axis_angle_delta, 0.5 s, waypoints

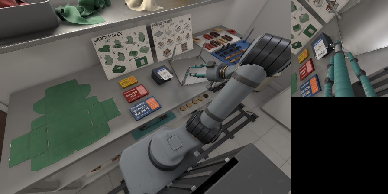R 362 -429 139, 80 4 -60, 5 -100 0, 52. Base. Camera 4 132 668, 51 -30 -81, -50 -87 0

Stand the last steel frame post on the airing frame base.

position: -1.6 0.9 1.8; rotation: 0.22 -0.15 0.96 2.0
base: 0.0 0.0 0.0
